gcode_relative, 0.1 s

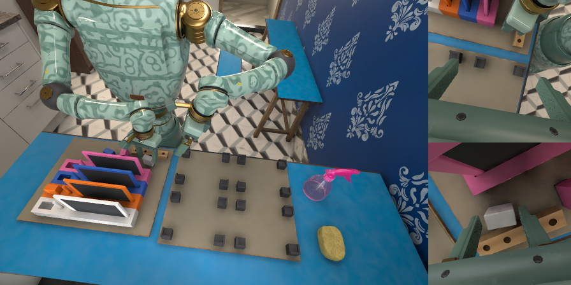R 371 93 60, 17 -4 -98, -22 -98 0, 53. L 385 246 231, 0 -41 -91, -100 -1 0, 110. Base. Camera 775 354 724, -62 -1 -79, -10 99 7

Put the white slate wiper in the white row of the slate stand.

T1 G91 G1 X0.2 Y0.2 Z-2.1
